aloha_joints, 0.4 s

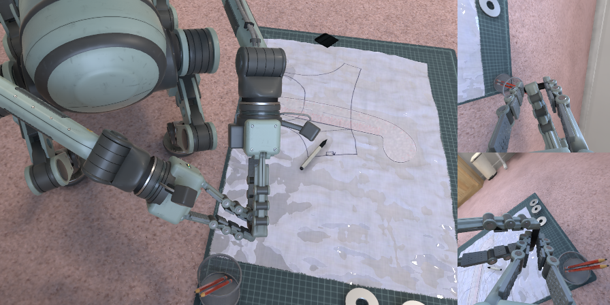R joints 21 6 -49 68 -124 28 2, 563 159 240, 40 74 -54, 42 -68 -60, 11. L joints -6 9 -5 99 19 -51 79, 561 176 248, 64 -22 -73, 72 -15 68, 40. Torso joints 21. Camera 860 14 850, -58 21 -79, 33 95 2
[-0.097, 0.149, -0.090, 1.726, 0.333, -0.887, 1.374, 0.34, 0.361, 0.104, -0.848, 1.194, -2.168, 0.490, 0.042, 0.10, 0.021]

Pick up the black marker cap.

[-0.097, 0.149, -0.090, 1.726, 0.332, -0.887, 1.374, 0.49, 0.362, 0.102, -0.848, 1.191, -2.168, 0.490, 0.042, 0.00, 0.021]
